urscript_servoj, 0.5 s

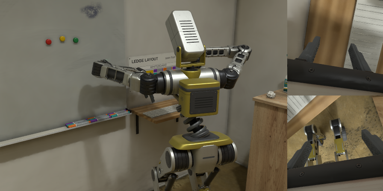R joints 119 47 -93 133 -63 90 -94, 280 -140 184, 0 0 -100, 0 -100 0, 110. L joints 106 49 -111 119 86 -51 0, 440 108 82, 29 -37 -89, -92 -35 -15, 64. Torso joints 245. Base. Camera -1252 564 608, 93 -23 -28, -24 -97 -1
servoj([2.0792, 0.8187, -1.6198, 2.3253, -1.0981, 1.5706, -1.6436]) # right
rq_move(0) # right
servoj([1.8475, 0.8602, -1.9382, 2.0733, 1.4995, -0.8865, -0.0071]) # left
rq_move(107) # left
set_torso([0.245])
set_base([0.000, 0.000, 0.0000])

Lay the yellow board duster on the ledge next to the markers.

servoj([2.0767, 0.8197, -1.6213, 2.3272, -1.1006, 1.5684, -1.6432]) # right
servoj([1.7314, 0.5197, -1.8565, 1.7676, 1.5464, -0.7641, 0.0350]) # left
set_base([0.000, 0.000, -0.0003])
